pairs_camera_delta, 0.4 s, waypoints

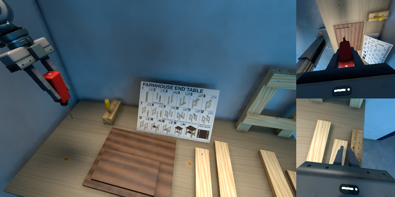R 798 378 671, 11 35 93, 98 14 -17, 19. L -305 -23 504, 31 76 57, 19 -63 75, 42. Base. Head 11 40. Camera 819, 0 -76 -65

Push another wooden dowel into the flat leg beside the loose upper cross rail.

R: position x=+42 y=-20 z=+19 rotation rx=+0.7 ry=+15.5 rz=+12.4 | L: position x=+0 y=+0 z=-1 grip=-10 | base forward=+0 left=+0 turn_left=+0.0 | head pan=+0.1 tilt=+0.2
